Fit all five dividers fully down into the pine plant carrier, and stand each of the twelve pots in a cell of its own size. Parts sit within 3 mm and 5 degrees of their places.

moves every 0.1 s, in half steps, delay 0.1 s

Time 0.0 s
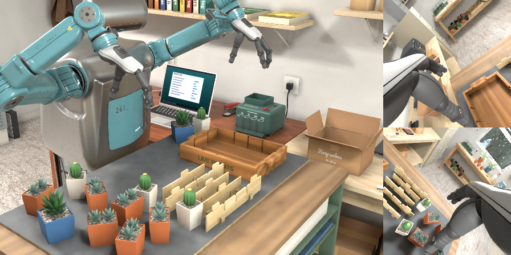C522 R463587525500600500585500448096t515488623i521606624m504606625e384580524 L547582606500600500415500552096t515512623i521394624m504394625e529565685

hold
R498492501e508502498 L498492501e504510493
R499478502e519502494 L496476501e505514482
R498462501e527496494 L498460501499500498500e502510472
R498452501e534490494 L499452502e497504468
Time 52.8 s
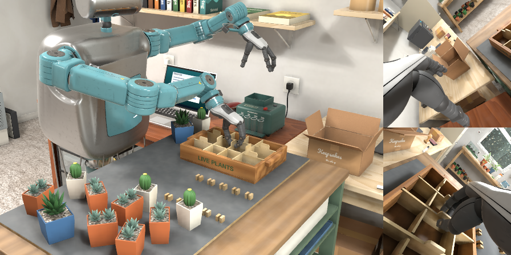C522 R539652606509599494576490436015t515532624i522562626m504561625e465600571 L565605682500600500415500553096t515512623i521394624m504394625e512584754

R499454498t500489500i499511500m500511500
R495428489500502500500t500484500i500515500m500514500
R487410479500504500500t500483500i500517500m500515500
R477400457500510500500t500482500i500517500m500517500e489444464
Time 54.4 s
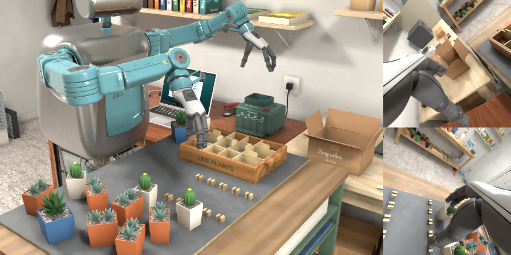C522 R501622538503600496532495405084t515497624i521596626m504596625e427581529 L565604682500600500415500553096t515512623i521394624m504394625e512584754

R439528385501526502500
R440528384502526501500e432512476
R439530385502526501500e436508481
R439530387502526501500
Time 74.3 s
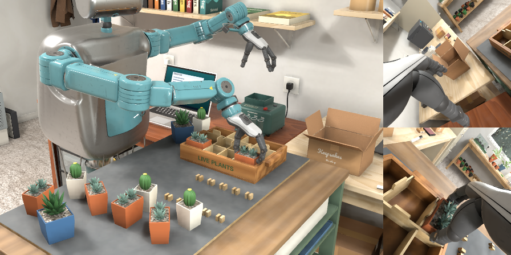C522 R548650577500600500580500440067t516505624i521587625m504588625e462594561 L565605682500600500415500553096t515512623i521394624m504394625e513584754

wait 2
Rt500507500i500496500m500497500
Rt499500500i500499500m500499500
Rt500499500i500501500m500501500
Rt500499500i500502500m500502500
Rt500499500i500503500m500503500
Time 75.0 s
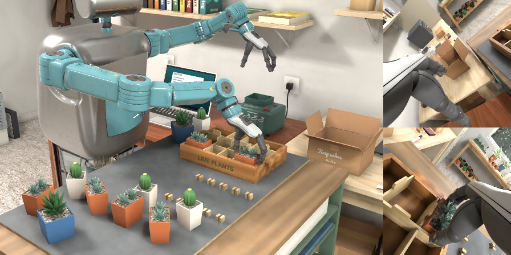C522 R548650577500600500580500440071t516503624i521589625m504588625e462594561 L565605682500600500415500553096t515512623i521394624m504394625e513584754

Rt500498500i500503500m500504500
Rt500497500i500503500m500505500
hold
hold
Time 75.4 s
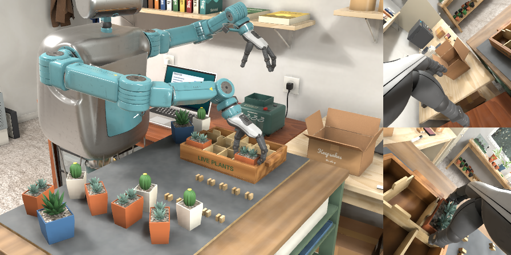C522 R548650577500600500580500440078t516500624i521592626m504594625e462594561 L565605682500600500415500553096t515512623i521394624m504394625e513584754

hold
Rm500499500
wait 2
R500480500t500497500i500504500m500504500e499482498
R500456500e501470498
R497426497500502500500t500498500m500503500e498458492
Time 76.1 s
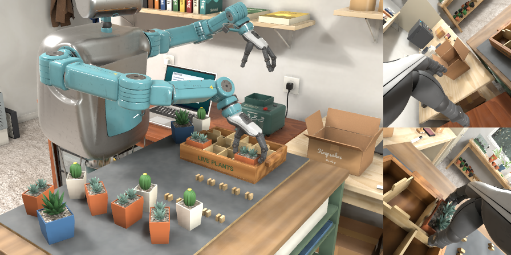C522 R548646577500600500580500440084t515497624i521596626m504596625e462591560 L565605682500600500415500553096t515512623i521394624m504394625e512584754

R491410490500504500500e494452487
R476400468500510500500e481446470
R458406442501516502500e468448455
R438430418501524502500
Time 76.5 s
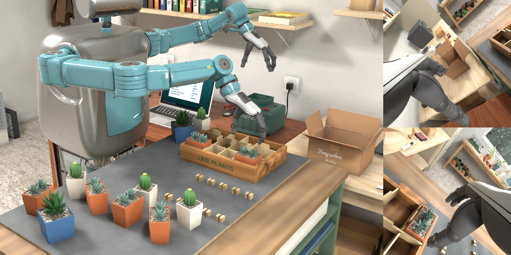C522 R543626571500600500575500434085t515497624i521596626m504597625e458580554 L565605682500600500415500553096t515512623i521394624m504394625e512584754

R425460403500528500500
R421486396500530500500
R420502394501532502500e431498435
R419516395501532502500e430502441
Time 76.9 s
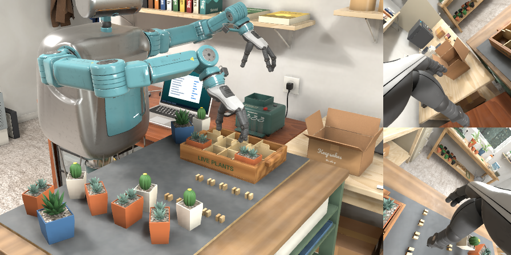C522 R526622550500600500559500420085t515497624i521596626m504597625e444578540 L565605682500600500415500553096t515512623i521394624m504394625e512584754

R419522397501532502500e430512448
R421528396501532502500e432514455
R421532396498530501500e430514460
R422536398498530501500e429516465
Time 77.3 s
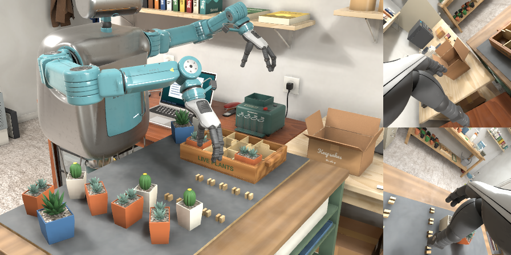C522 R509627528500600500540500408085t515497624i521596626m504597625e429581530 L565605682500600500415500553096t515512623i521394624m504394625e512584754

R422536400500530500500e435518471
R424536399501530502500e439518477
R425534401501530502500e442516482
R432528412500528500500e448512486
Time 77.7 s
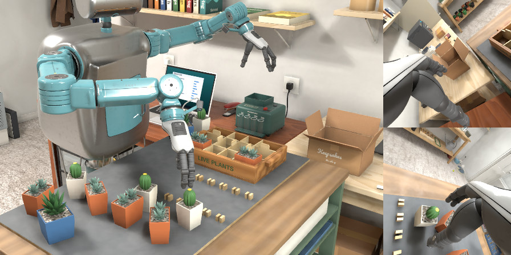C522 R493635507499600501519501402085t515497624i521596626m504597625e415585525 L565605682500600500415500553096t515512623i521394624m504394625e513584754

R442520423498524501500e460508491
R456514442498516501500e471506494
R470508461500512500500
R484504482500506500500
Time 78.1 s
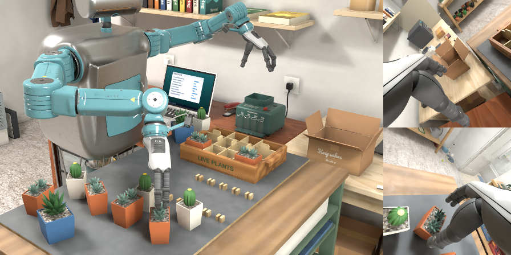C522 R483638494500600501505501400085t515497624i521596626m504597625e408586523 L565605682500600500415500553096t515512623i521394624m504394625e513584754

hold
R500500500
hold
R502502499
R502520499
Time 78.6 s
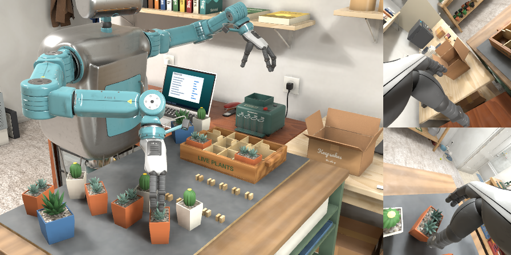C522 R482638494500600500504500400085t515497624i521596626m504597625e407586523 L565605682500600500415500553096t515512623i521394624m504394625e513584754

R504540499
R502552499
R502554499
R500546500
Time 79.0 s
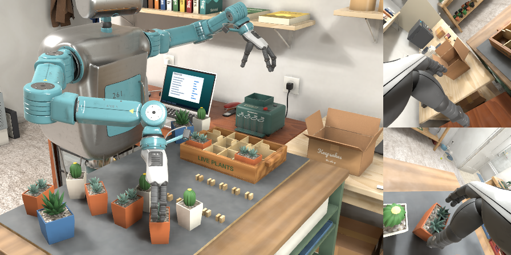C522 R482648493500600500504500400085t515497624i521596626m504597625e408590523 L565605682500600500415500553096t515512623i521394624m504394625e513584754

R500532500
R500516500
hold
hold
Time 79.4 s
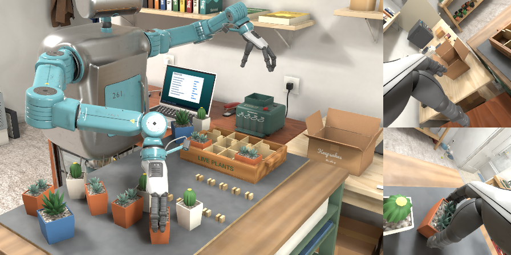C522 R482652493500600500504500400085t515497624i521596626m504597625e409592524 L565605682500600500415500553096t515512623i521394624m504394625e513584754

hold
Rt500506500i500496500m500495500
hold
Rt500506500i500496500m500495500
Rt499506500i500496500m500495500
Rt499506500i500496500m500495500
Rt500501500i500496500m500495500
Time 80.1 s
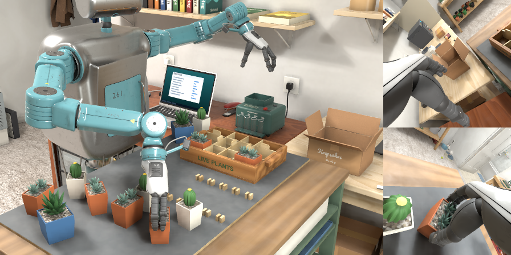C522 R482652493500600500504500400070t515504624i521589625m504589625e409592523 L565605682500600500415500553096t515512623i521394624m504394625e513584754

Ri500501500m501500500
Rt500506500i500498500m500499500
Rt500512500i500494500m500498499
Rt500516500i500491500m500495500
R500494500
R500482500i499491500m500494500
R500464500
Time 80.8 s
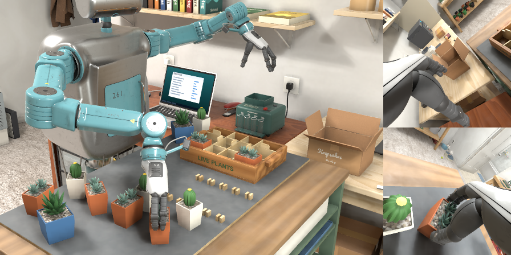C522 R482651493500600500504500400068t515507624i521589625m504589626e409591523 L565605682500600500415500553096t515512623i521394624m504394625e513584754

R500444500e498472499
R500422500
R500402500
R505394511500498500500
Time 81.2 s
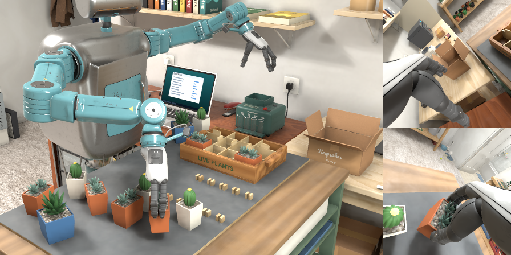C522 R482638493500600500504500400068t515507624i521589625m504589626e408585523 L565605682500600500415500553096t515512623i521394624m504394625e512584754

R514396527500494500500
R526418551498486501500e518466505
R539448576500478500500e525472507
R549478594500476500500e532482509
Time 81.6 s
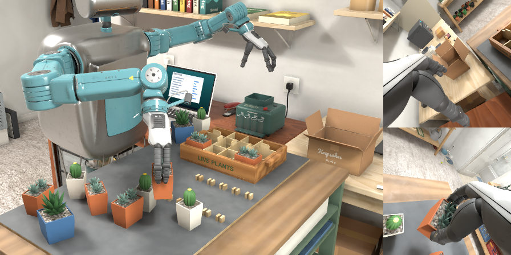C522 R486619501500600500511500401068t515507624i521589625m504589626e411578524 L565605682500600500415500553096t515512623i521394624m504394625e513584754

R553498599500474500500
R553514599501474502500
R552520597500474500500
R551522593500474500500
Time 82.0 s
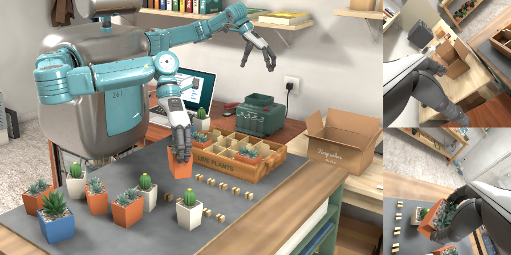C522 R497620522499600500530500405068t515507624i521589625m504589626e421578527 L565605682500600500415500552096t515512623i521394624m504394625e512584754

R545520587502476499500e542504517
R536516571502480499500e538502516
R527510550500486500500e529502512
R517504530500492500500e519502509
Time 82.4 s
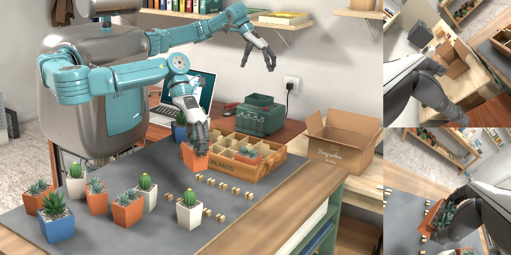C522 R506624538500600500545500411068t515507624i521589625m504589626e429579530 L565605682500600500415500553096t515512623i521394624m504394625e513584754

Re507500504
hold
hold
R500500500
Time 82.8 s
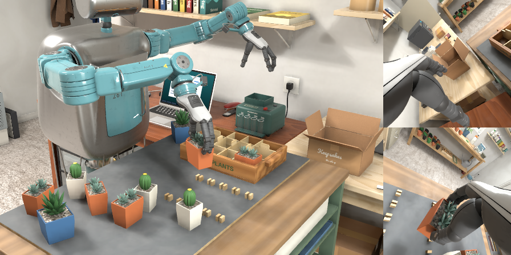C522 R508624541500600500547500412068t515507624i521589625m504589626e430580531 L565605682500600500415500553096t515512623i521394624m504394625e513584754

B498502504
B492508515
B483517530
B475526545
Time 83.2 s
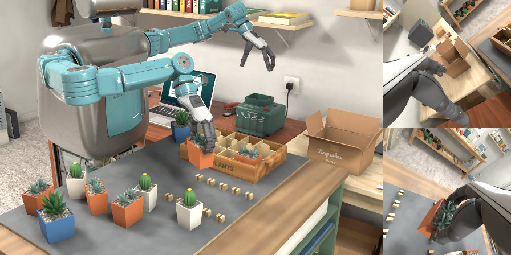C522 R510625546500600500549500413068t515507624i521589625m504589626e434580536 L564605688500600501413500550096t515512623i521394624m504394625e507584763

B468532557
B463536565
B460538569
B460537569
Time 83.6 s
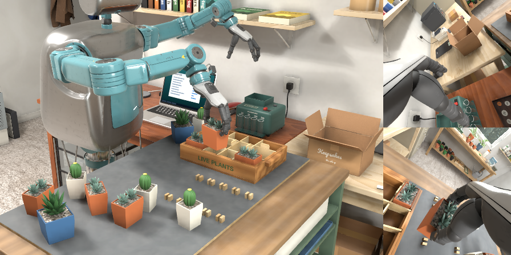C522 R523624585500600500564500423068t515507624i521589625m504589626e451580563 L551605735500600500406500534096t515512623i521394624m504394625e480584800

B463535565
B468531557
B475525545
B483517531
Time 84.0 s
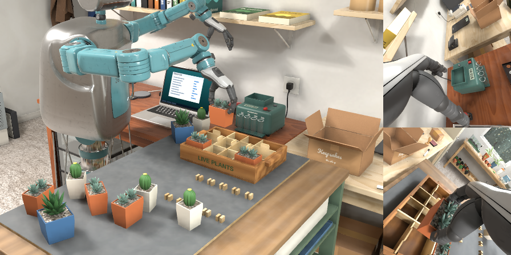C522 R528624628500600499577500436068t515507624i521589625m504589626e461580590 L527605780500600500401500516096t515512623i521394624m504394625e448584828

B492508515
hold
hold
hold
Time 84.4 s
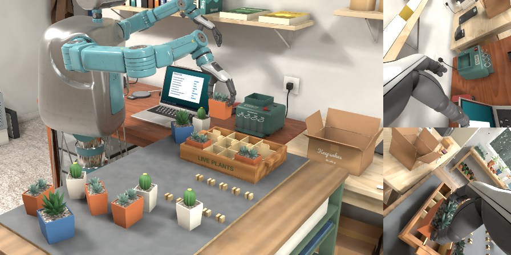C522 R529624636500600500580500439067t515507624i521589625m504589626e463580594 L521605788500600500401500512096t515512623i521394624m504394625e443584832

hold
hold
hold
R503524497
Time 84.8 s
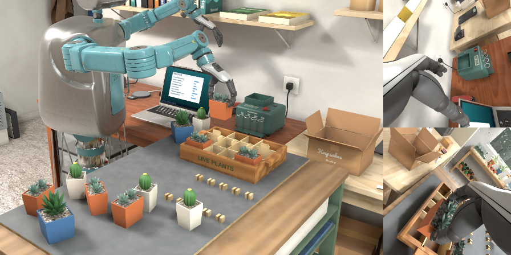C522 R529624636500600500580500439067t515507624i521589625m504589626e463580594 L522605788500600500401500512096t515512623i521394624m504394625e443584831

R507546494499502502500
R505560494
R503558497t500514499i501491500m500494499
R500558500
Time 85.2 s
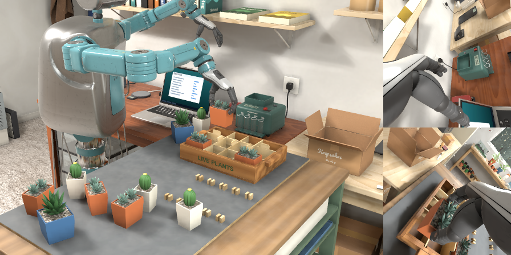C522 R530634635499600499579501439067t515507624i521589625m504589626e463585594 L522605788500600500401500512096t515512623i521394624m504394625e443584832

R500554500
R500550500e504518505
R500546500
R498538501
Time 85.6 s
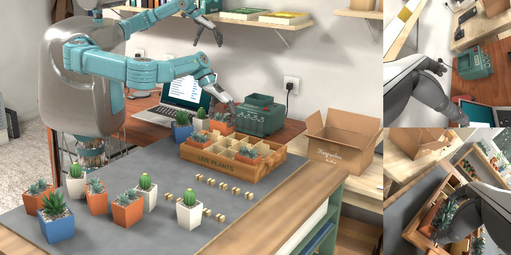C522 R530645635499600499579500439067t515506624i522588625m504589625e463590595 L522605788500600500401500512096t515512623i521394624m504394625e443584832

R498530501500500500500
R500516500
hold
hold
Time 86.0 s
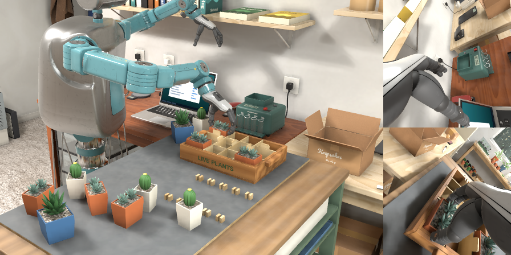C522 R530650635499600499579500439067t515506624i522588625m504589625e463592595 L522605788500600500401500512096t515512623i521394624m504394625e443584832

Rt500507500i500496500m500497500
Rt500499500i500499500m500499500
Ri500501500m500501500
Rt500499500i500502500m500502500
Rt500498500i500502500m500502500
Rt500497500i500503500m500503500
Rt500496500i500503500m500503500
Ri500502500m500501500
Rt500499500
Ri499500500
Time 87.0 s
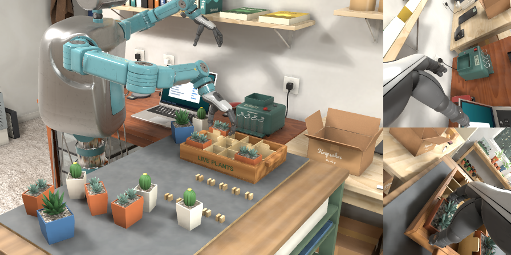C522 R530650635499600499579500439078t515501624i521593625m504593625e463592595 L522605788500600500401500512096t515512623i521394624m504394625e443584832

Rt501500500
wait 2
R500480500t500497500i500503500m500503500
R500456500
R499436502m500503500
R496430507e502462501
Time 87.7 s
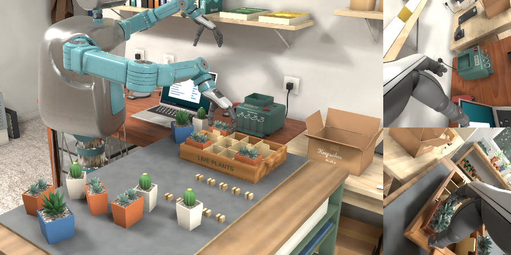C522 R530644635499600499579500439083t515498624i521596625m504595625e463589595 L522605788500600500401500512096t515512623i521394624m504394625e443584832

R492444515501502498500
R491468519
R494488514
R497496505
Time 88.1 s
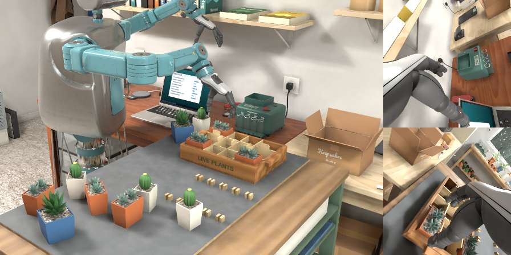C522 R528635638500600500579500438084t515497624i521596625m504596625e464584595 L522605788500600500401500512096t515512623i521394624m504394625e443584832

hold
hold
B500499499
B497491490
B490478473
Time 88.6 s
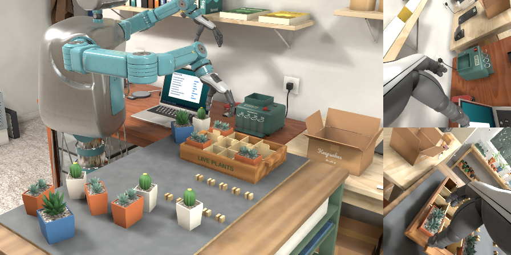C522 R528634638500600499578500438084t515497624i521596625m504596625e462584593 L522605788500600500401500512096t515512623i521394624m504394625e444584830

B483465455
B478456443
B477453439
B478455443
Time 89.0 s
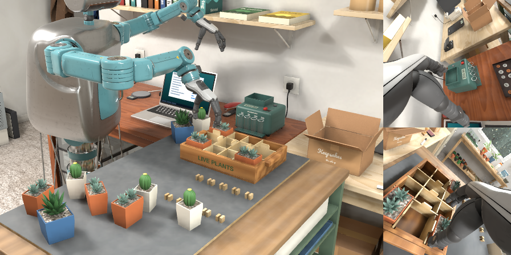C522 R507634605500600500569500427084t515497624i521596625m504596625e433584568 L523605754500600500403500526096t515512623i521394624m504394625e453584804

B482464454
B489476470
B496490486
B498490487
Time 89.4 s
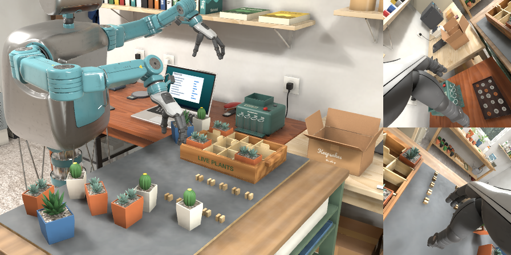C522 R485634578500600500559500420084t515497624i521596625m504596625e412584554 L519604724501600501407500538096t515512623i521394624m504394625e456584787

B497478474
B494462456
B492452443
B491448438
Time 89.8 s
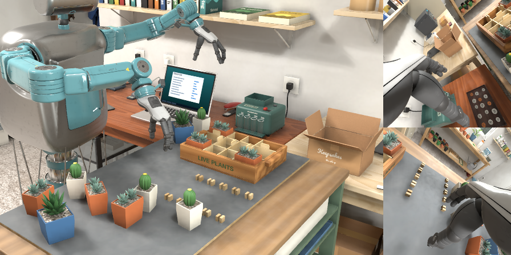C522 R470634559500600499551500414084t515497624i521596625m504596625e390584538 L518605701500600500411500546096t515512623i521394624m504394625e461584765

B491451442
B493459453
B495473469
B498489487
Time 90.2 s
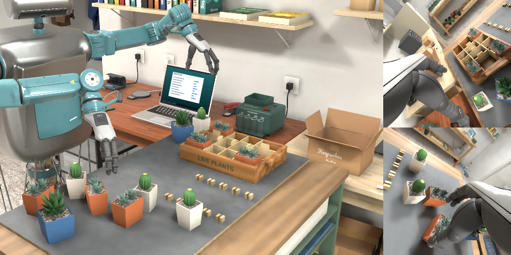C522 R439634527500600500537500407084t515497624i521596625m504596625e360584522 L508604660501600501420500560096t515512623i521394624m504394625e462584736

hold
hold
hold
hold
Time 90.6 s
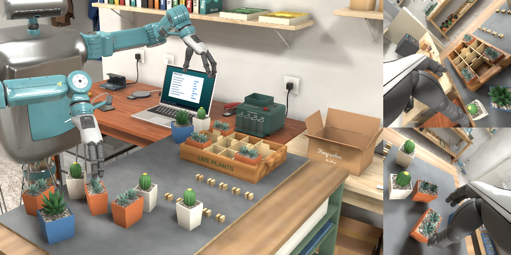C522 R437634527500600500536500407084t515497624i521596625m504596625e360584522 L508605659500600500420500561096t515512623i521394624m504394625e462584736

hold
hold
R499526498
R496552495
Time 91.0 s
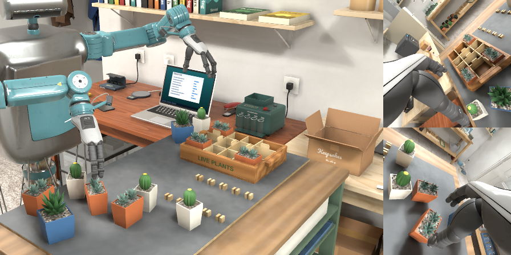C522 R437635527500600500536500407084t515497624i521596625m504596625e360585522 L508605659500600500421500561096t515512623i521394624m504394625e462584736

R495568497502500499500
R499568498
R500558500
R500540500
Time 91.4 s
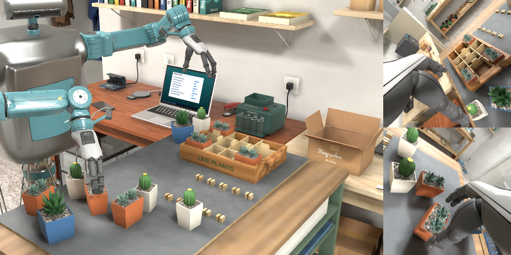C522 R436649526500600500536500407084t515497624i521596625m504596625e359593522 L508605659500600500421500561096t515512623i521394624m504394625e462585736

R500520500
hold
hold
hold
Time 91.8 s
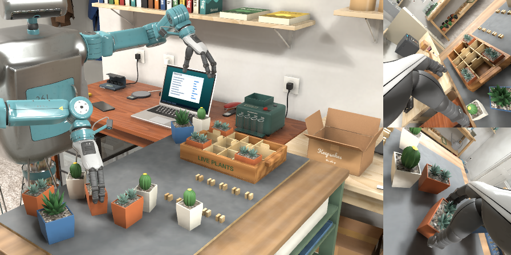C522 R436652526500600500536500407084t515497624i521596625m504596625e359594522 L508605659500600500421500561096t515512623i521394624m504394625e462584736

Rt500506500i500495500m500495500
hold
Rt500506500i500495500m500495500
Rt500506500i500495500m500495500
Rt500506500i500495500m500495500
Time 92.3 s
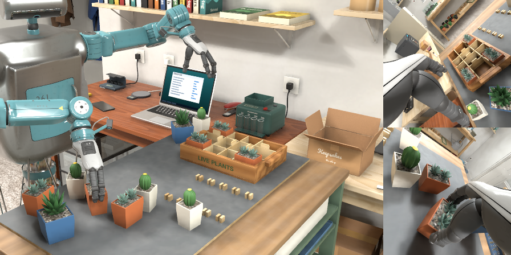C522 R436652526500600500536500407070t515505624i521589625m504589625e359594522 L508605659500600500421500561096t515512623i521394624m504394625e462584736

Rt500501500i500499500m500495500
Rt500504500i500498500m500499500
Rt500510500i500494500m500498499
Rt500516500i500491500m500497499
Rm500496500
R500494500t501515500i500490500m500494500
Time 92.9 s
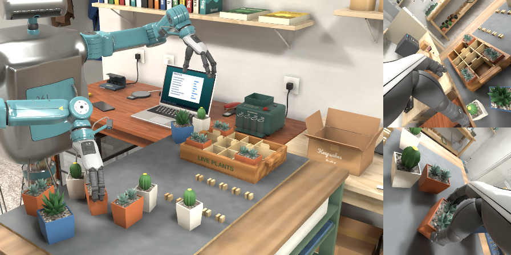C522 R436652526500600500536500407068t515506624i521588625m504589625e359594522 L508605659500600500421500561096t515512623i521394624m504394625e462584736

R501484502e499484498
R501466502
R500448500
R501426496
